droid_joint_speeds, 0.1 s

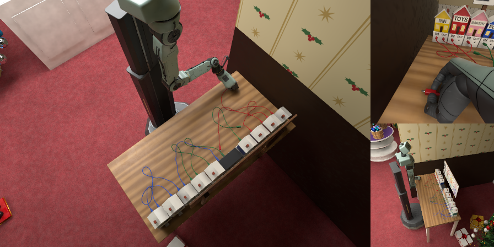R joints -75 -7 86 -47 -66 125, 326 366 -1, 21 44 -87, 91 -42 1, 1, tips 22 41 127, 25 69 130, 8 53 88, -13 48 78. Torso joints 788. Base. Camera 637 -549 1485, -26 28 -92, 80 60 -4

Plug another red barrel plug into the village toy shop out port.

[0.00, -0.01, 0.05, 0.01, -0.03, -0.03, 1.00, 0.006, 0.016, -0.002, 0.004, -0.018, -0.005, 0.000, 0.005, -0.012, 0.000, 0.000, -0.018, 0.000, 0.000, 0.000, 0.00]
